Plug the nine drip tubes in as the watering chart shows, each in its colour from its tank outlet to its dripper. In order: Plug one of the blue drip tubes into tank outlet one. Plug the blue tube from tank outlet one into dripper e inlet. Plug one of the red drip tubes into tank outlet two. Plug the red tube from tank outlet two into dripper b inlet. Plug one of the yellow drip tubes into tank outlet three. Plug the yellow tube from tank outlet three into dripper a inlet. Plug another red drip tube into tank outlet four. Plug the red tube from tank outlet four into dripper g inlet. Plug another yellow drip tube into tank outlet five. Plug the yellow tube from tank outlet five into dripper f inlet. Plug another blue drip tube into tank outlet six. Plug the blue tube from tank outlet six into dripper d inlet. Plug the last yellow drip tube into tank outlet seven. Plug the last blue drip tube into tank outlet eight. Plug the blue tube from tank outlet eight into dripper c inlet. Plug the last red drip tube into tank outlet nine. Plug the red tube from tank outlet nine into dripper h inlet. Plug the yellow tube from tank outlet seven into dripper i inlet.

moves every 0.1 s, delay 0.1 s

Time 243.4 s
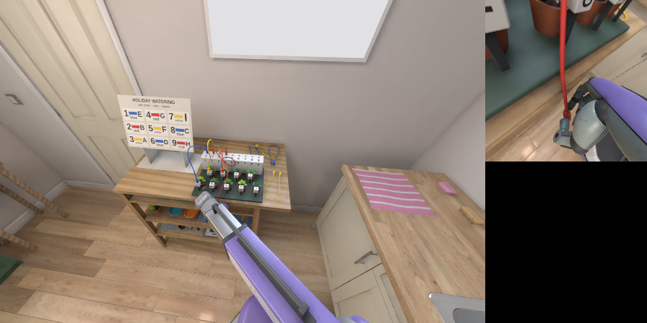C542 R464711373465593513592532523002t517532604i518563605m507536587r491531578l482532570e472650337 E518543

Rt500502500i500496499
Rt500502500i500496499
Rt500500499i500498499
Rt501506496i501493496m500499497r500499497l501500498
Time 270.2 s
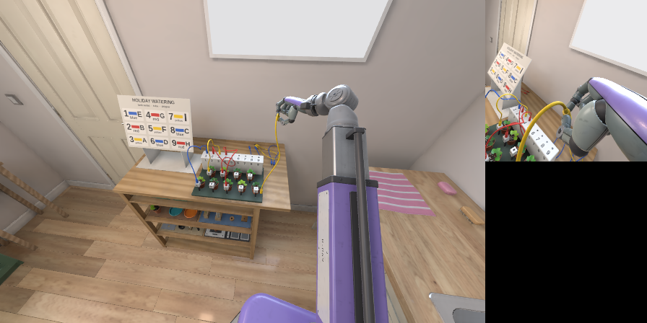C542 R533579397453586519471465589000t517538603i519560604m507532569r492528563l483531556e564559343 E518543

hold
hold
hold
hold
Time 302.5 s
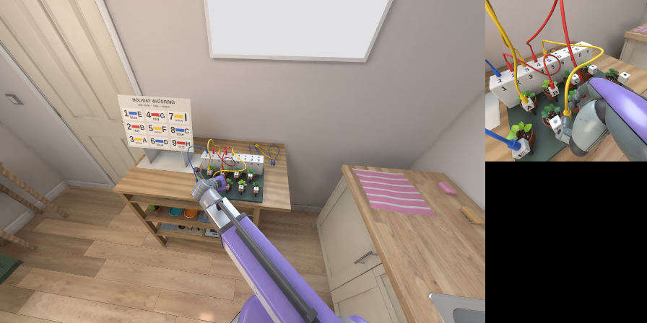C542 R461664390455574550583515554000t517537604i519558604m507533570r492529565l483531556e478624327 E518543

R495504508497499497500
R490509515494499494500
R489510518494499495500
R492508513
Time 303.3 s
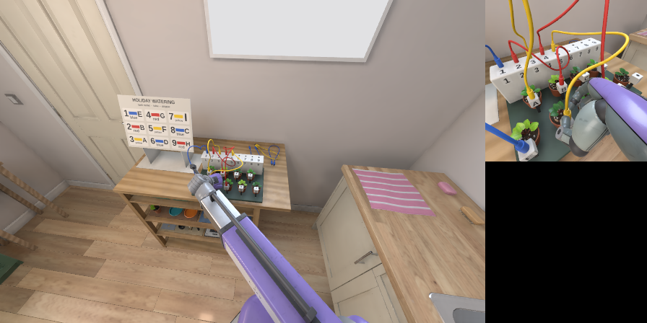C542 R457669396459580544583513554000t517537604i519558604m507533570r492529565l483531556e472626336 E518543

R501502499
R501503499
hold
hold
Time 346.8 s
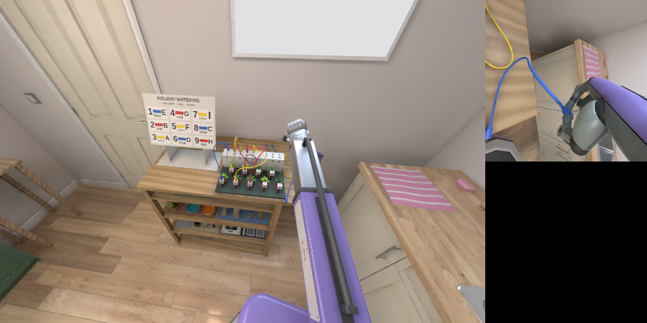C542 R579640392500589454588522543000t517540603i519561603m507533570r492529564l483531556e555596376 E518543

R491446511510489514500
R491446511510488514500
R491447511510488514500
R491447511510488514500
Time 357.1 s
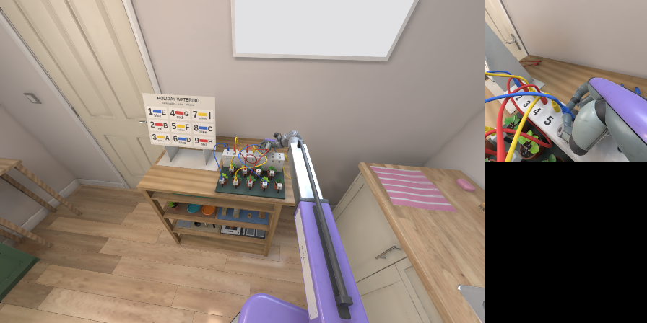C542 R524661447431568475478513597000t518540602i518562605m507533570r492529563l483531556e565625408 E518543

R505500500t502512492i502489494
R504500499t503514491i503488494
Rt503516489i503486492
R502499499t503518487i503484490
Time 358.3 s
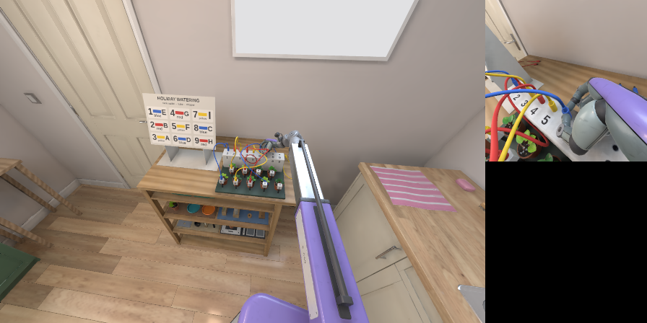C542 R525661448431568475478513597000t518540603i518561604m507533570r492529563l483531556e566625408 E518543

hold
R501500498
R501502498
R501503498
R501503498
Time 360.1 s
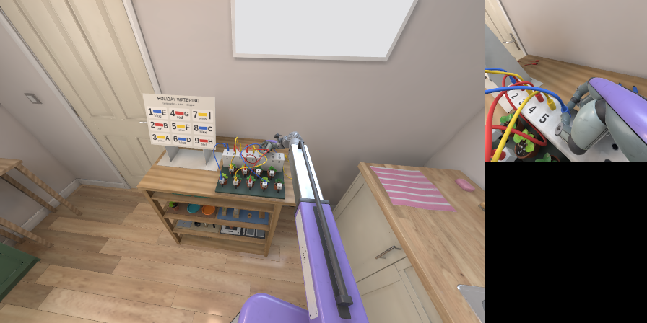C542 R526663449431568476478512597000t520540603i519561604m507533570r493529563l484531555e566627409 E518543

R499511498t501519485i504482487r499500500
R499506498t500508495i501494497r499500500l499500501
R499501499t499500500i500501501r500500499
R499500499i500502501r500500499
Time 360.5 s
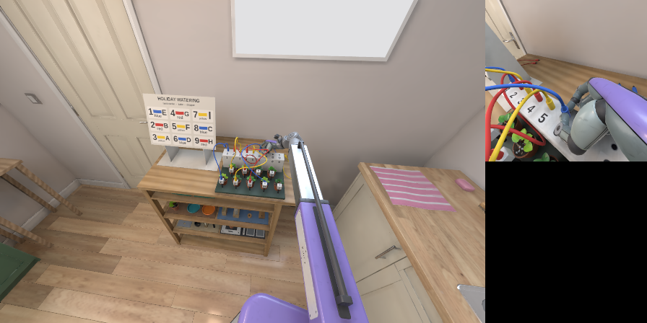C542 R526663448432569476478512597000t521539603i519560602m507533570r492529564l484531554e566627409 E518543

R500498499t499500500l500500501
R500494498t500500499i499501501
R500489498t500498500i499503501
R500485499t500498499
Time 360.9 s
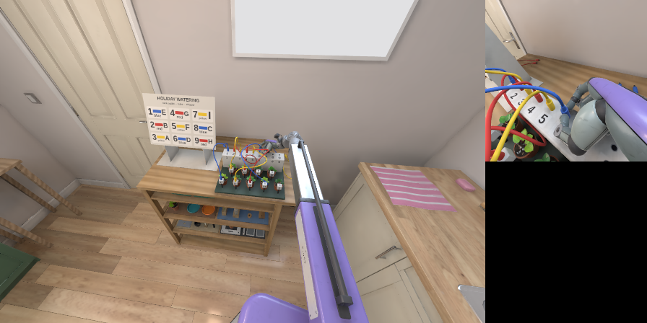C542 R525662447431568475478513597000t520537604i519563604m507533570r493529563l484531555e566625408 E518543

R501484499t501498500
R501489499t500497500i500499500m500500504r500500503l500499504
Rt499497500m500502509r499501506l500500508
R500498498t498498500m500502509l499500508
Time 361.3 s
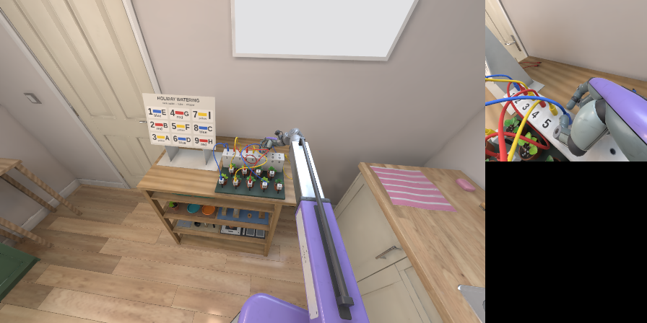C542 R525657448431568475478513597000t520534604i518564604m507533572r493529566l484531557e566622408 E518543

Rt498498500m500502507r499502509l499501510
Rm499502505
R500499499t499500500m499502508r500501506l500502508
R498499499t500504499i501496499m500501505r500500502l500501504
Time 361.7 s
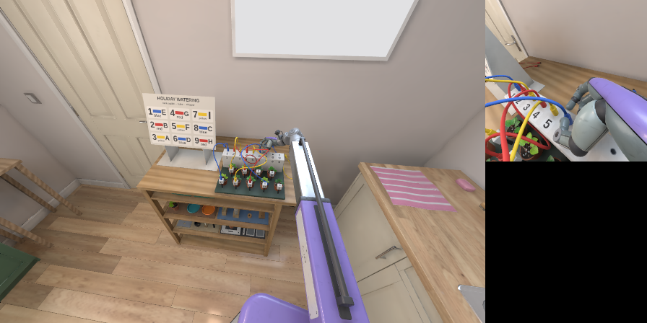C542 R525657447431568475478513597002t518532604i518564604m507535581r491531575l482531566e566622408 E518543

Rt500501500i500499500m500501504r500501501l500501503
Rt500503501i500497500
Rt499503501i500496500
hold
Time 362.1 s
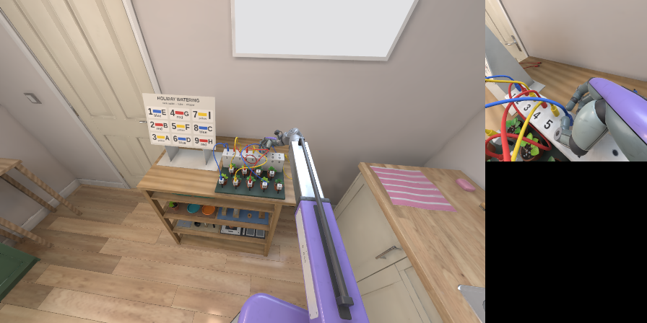C542 R525657447431568475478513597000t518535604i519561604m506536586r491532578l482532570e566622408 E518543

Rt500502499i500498499
Rt501509494i502490494m500499497r500499496l501500498
Rt500499500i500499500m500500501r500499500l500500501
Rt500499500i500499500m500500501l500500501
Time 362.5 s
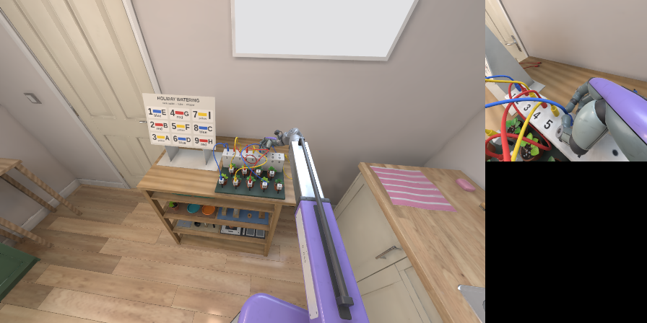C542 R525657447431568475478513597000t518539603i519557603m506536586r492532578l482532570e565622408 E518543

R500498499t500503499i501496498m500499498r500499497l501500499
Rm500498496l501499497
R500501499m500498496r500499496l501499496
R501504499m500498496r500499496l501499496
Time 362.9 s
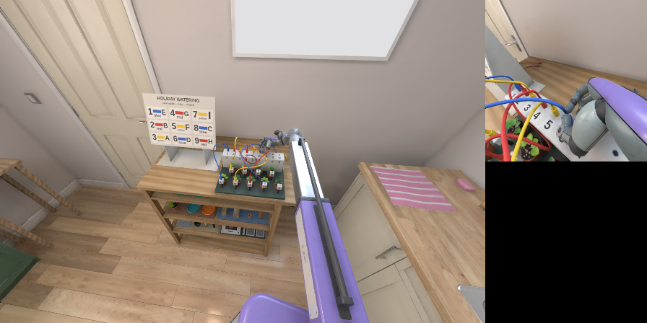C542 R524657448431568475478513597000t518539603i520556603m506535583r492531575l482531568e565622408 E518543

R501507499t500502500i500497499m500498496r500499496l501500496
R501508500t500501500i500498499m500499496r500499496
R502509500m500500498r500500497
R502509500t499501500i500499500m500501500r500500499l500500502
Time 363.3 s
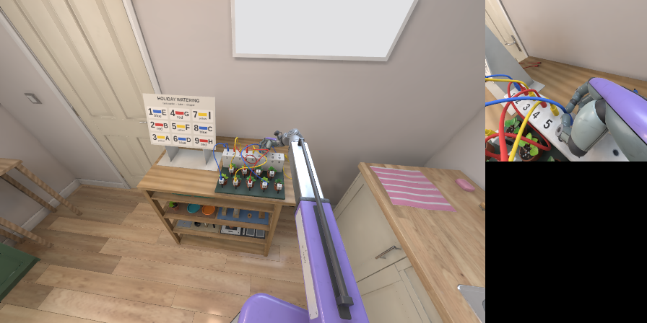C542 R525659448431568475478513597000t519538603i520555602m506533579r492529571l483531563e566624409 E518543

R502511500m500501502r500501501
R501514500m500501503l500501504
R501515500t498501500m500501503r500501502
Rl500501503
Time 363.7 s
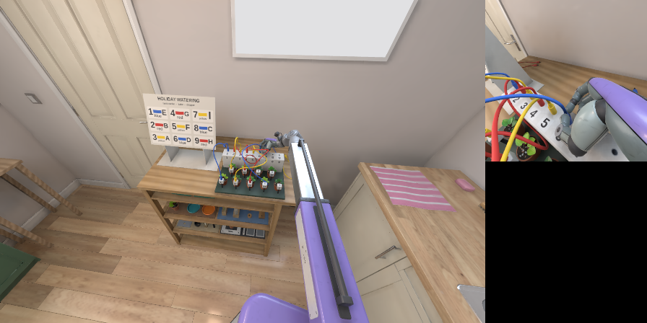C542 R525660449431568475478513597000t520538603i520555601m507534581r492530573l482531565e566625410 E518543

Rm500501502r500500501
hold
hold
R501504499i500500502
R500498499t498497502i499504503m500501502r499500501l500500502
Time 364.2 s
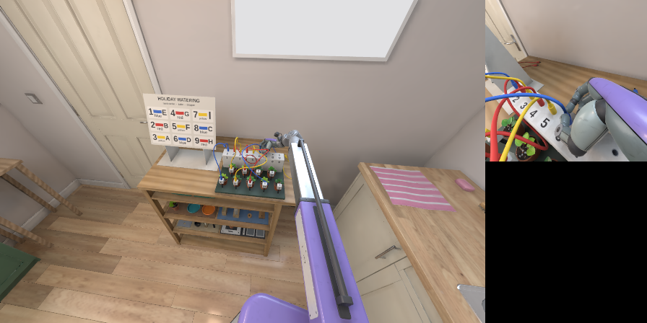C542 R525660449431568475478513597000t520538603i520555601m507535583r492531575l482532567e566625410 E518543

R500494499t497493501i498509503m500501503r499500503l500501502
R502492499t498492500i498510503m500501503r500501503l500501502
R511491500l500501502
R523491502
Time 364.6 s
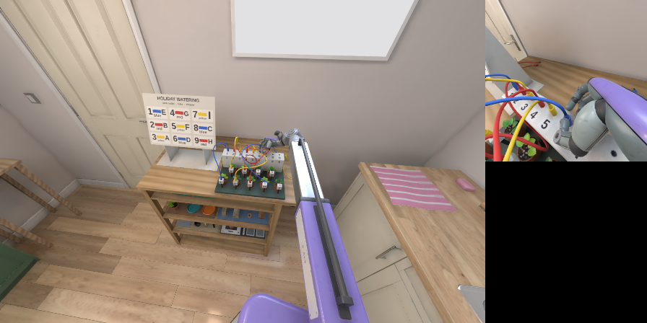C542 R525658448431568475478513597004t517531604i518564605m507536586r491531578l482532569e566623409 E518543

R534486500
R540479493
R540472481501501499500
R534471469502501497500
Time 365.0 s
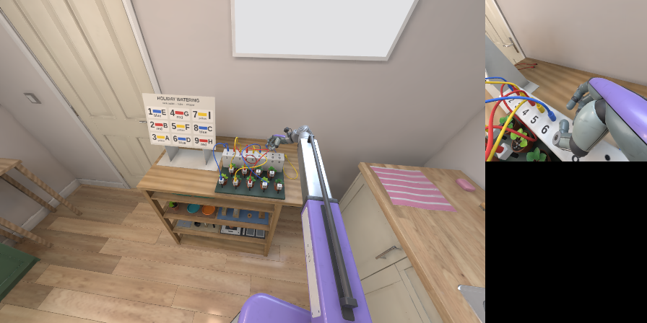C542 R538652447431568475478513597006t517529604i518565605m507536586r492532578l482533570e576619409 E518543

R520483455504502493500
R505498445506503490500
R495509440508504488500
R491513440508504488500
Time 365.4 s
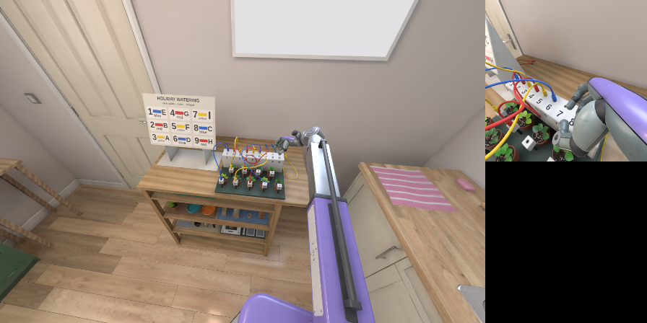C542 R545648430437576482483509598006t517529604i518565605m507536586r492532578l482533570e580611391 E518543

R488516443507503488500
R485519446506503489500
R480523456505502492500
R476526467
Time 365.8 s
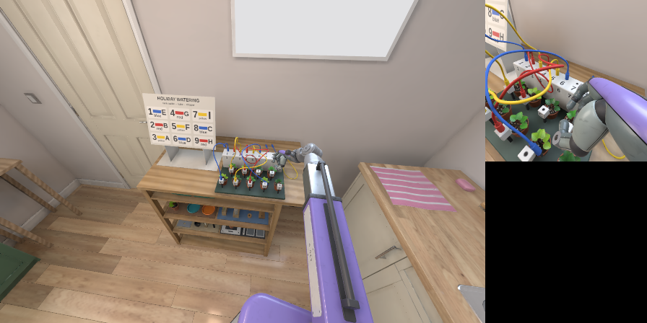C542 R539657407450586494489501599006t517529604i518565605m507536586r492532578l482533570e567616358 E518543

R476525478501500499500
R482520486
R490511493
hold
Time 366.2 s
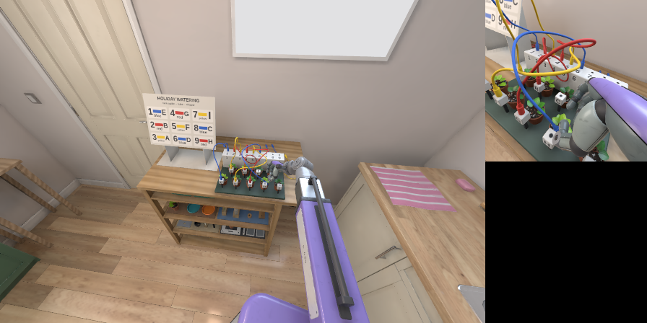C542 R531665401451587495489500599006t517529604i518565605m507536586r492532578l482533570e560623351 E518543

hold
hold
R490503497
R481507496
R479510496
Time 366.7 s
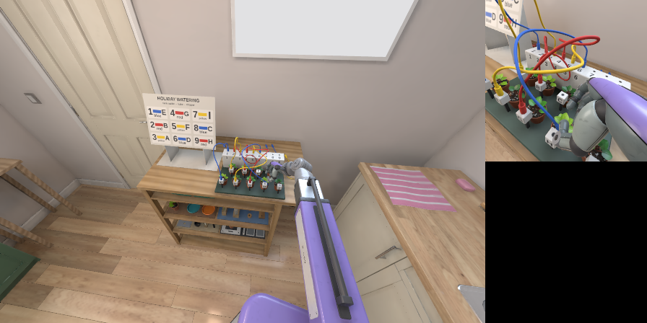C542 R530666401451587495489500599006t517529604i518565605m507536586r492532578l482533570e559623351 E518543

R486509497
R490508498
R493505498500500500500
hold
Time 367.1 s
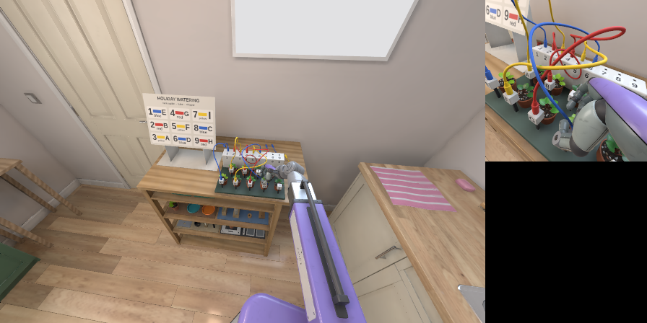C542 R523670400451587495489500599006t517529604i518565605m507536586r492532578l482533570e552627350 E518543

R499500499
hold
Rt500503500i500497499
Rt500505500i500495499
Ri501495499
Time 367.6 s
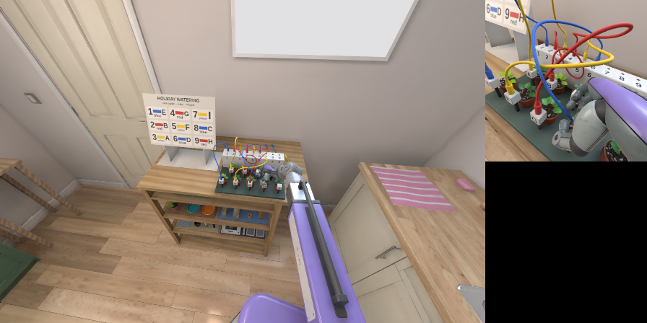C542 R522670400451587495489500599004t517531604i518564604m507536586r492532578l482533570e552627350 E518543

Rt500503500i500496499
Rt500502500i500496499
Rt500502500i500496499
Rt500503500i500496499
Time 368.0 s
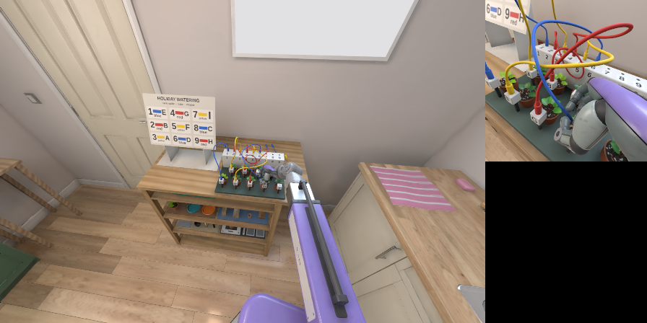C542 R522670400451587495489500599000t517535604i519559604m507536586r492532578l482533570e552627350 E518543

Rt500503500i500496500
Rt500504500i500496499
Ri500496499
Rt500504499i501495498
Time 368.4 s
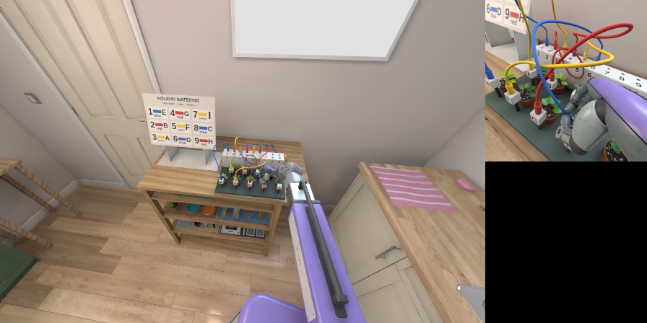C542 R522670400451587495489500599000t517538604i519555603m507536586r492532578l482533570e552627350 E518543

Rt500503500i500497499
Rt501503498i501496497m500500499r500499499l501500500
Rt501507495i502492494m500498496r500499496l501499497
Rt502510493i503490492l502499496
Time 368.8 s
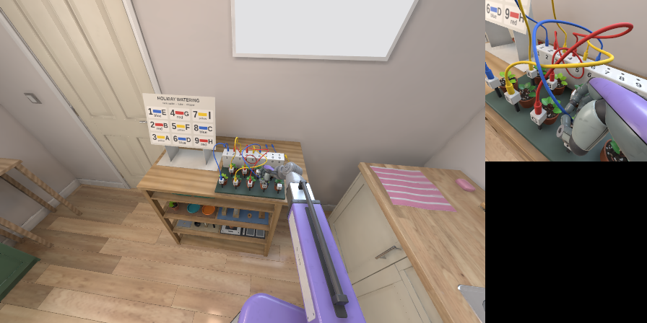C542 R522670400451587495489500599000t517538605i519555604m507536586r492531578l482532570e552627350 E518543

Rm500498496r500499496
R504496498m500498496r500499496l502499496
R510489498m500498496r500499496l501499496
R517481498i502491494m500499496r500499496l501499496
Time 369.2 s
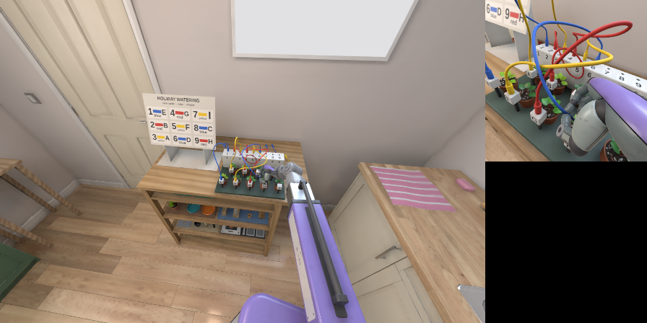C542 R523670400451587494489500599000t518539603i519554603m507534581r492530574l483531565e552627350 E518543

R521474497499500500500m500499496r500499496l501499496
R520470490496501500500m500499496r500499496
R514465481492503499500m500499496r500499496l500500498
R508463474488506499500m500499496r500499496l500501498
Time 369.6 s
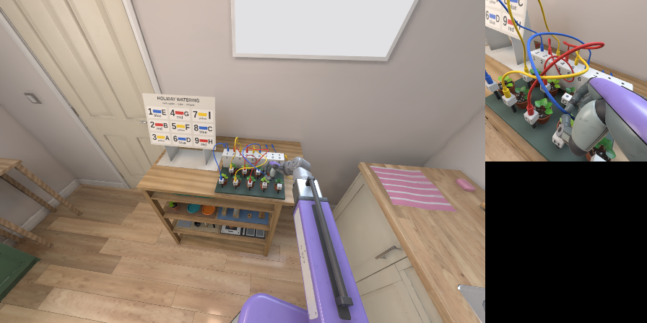C542 R529661398451587493490502599000t518539603i520554603m507532576r492529569l484530560e558619349 E518543

R502461470486509499500m500500497r500500496
R497461473488512498500m500500497l500501499
R493460480493516497500m500501498r500500497
R490460488498519497500m500501498
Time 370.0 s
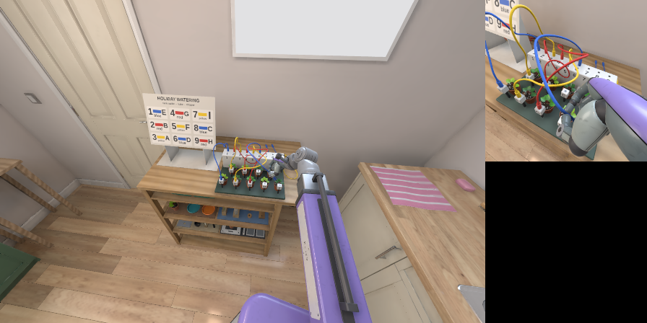C542 R530645387451586485504519598000t518539603i520554603m507532572r492529566l483531557e554600341 E518543

R488462493501520497500r499500497
R487463496503520497500l501500500
R487464497503520496500
R488464496503519496500
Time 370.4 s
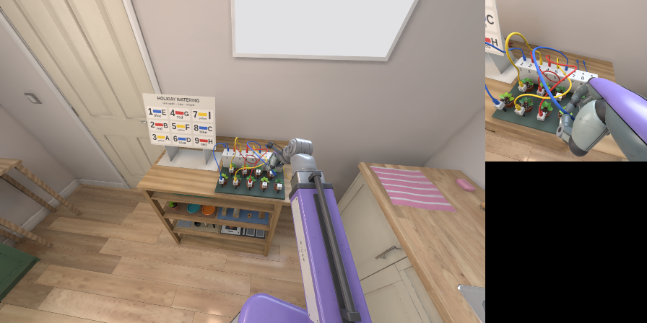C542 R526630385453588500532517593000t518539603i520554603m507532570r492528564l483531557e543589333 E518543

R488464496503520496500
R488464497504520497500l500500501
R487464497504520497500
R489467497503518497500
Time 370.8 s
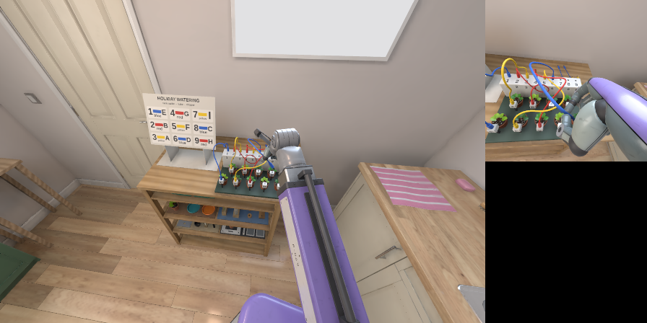C542 R521616385460590516557511582000t518539603i520554603m507532570r492528564l483531556e530578329 E518543

R491473498502515497500
R494482498501510498500
R497492499
hold
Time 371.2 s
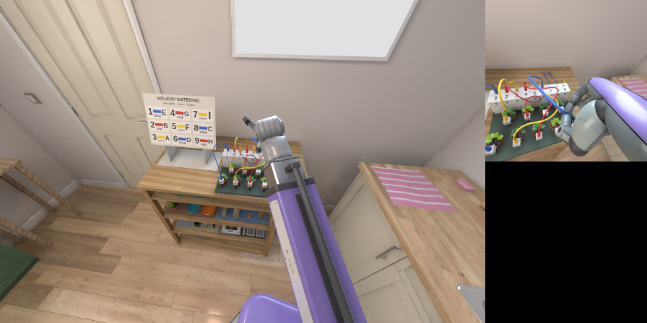C542 R518607384467591525571507570000t518539603i520554603m507532570r492528564l482531556e523572329 E518543

hold
R501499499
R501499499501500500500
hold
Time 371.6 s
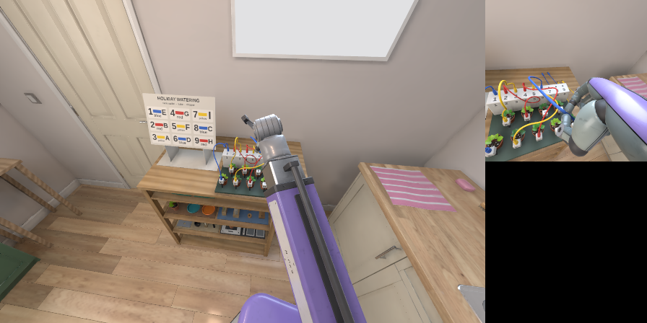C542 R517606384467591525571507570000t518539603i520554603m507532570r492528564l482531557e523572329 E518543

B502497500
B507487500
B513473500
B519461500
